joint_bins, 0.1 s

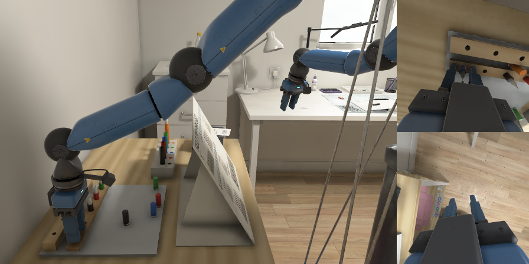R joints -28 40 47 -4 -69 3, 657 81 952, 30 9 -95, 43 -90 5, 34. L joints 102 40 28 0 -68 -11, -31 748 840, 0 0 -100, 100 1 0, 34. Torso joints 804. Base. Camera -696 461 1345, 94 0 -35, 0 -100 1

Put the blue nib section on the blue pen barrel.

128 128 128 128 128 128 93 128 128 127 128 128 128 91 128 128 128 128
